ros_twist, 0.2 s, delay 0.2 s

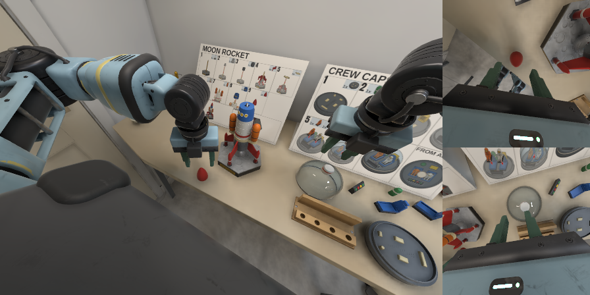R 541 -96 159, 26 1 -97, 1 -100 0, 35. L 389 219 82, -1 0 -100, 52 -85 0, 60. Base. Camera 197 38 443, 57 32 -75, 49 -87 0

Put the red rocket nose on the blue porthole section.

right_twist: {linear: {x: 0.000, y: 0.000, z: 0.000}, angular: {x: 0.00, y: 0.00, z: 0.00}}
right_gripper: {position: 0.035}
left_twist: {linear: {x: 0.000, y: 0.000, z: 0.000}, angular: {x: 0.00, y: 0.00, z: 0.00}}
left_gripper: {position: 0.060}
cmd_vel: {linear: {x: 0.000, y: 0.000}, angular: {z: 0.00}}
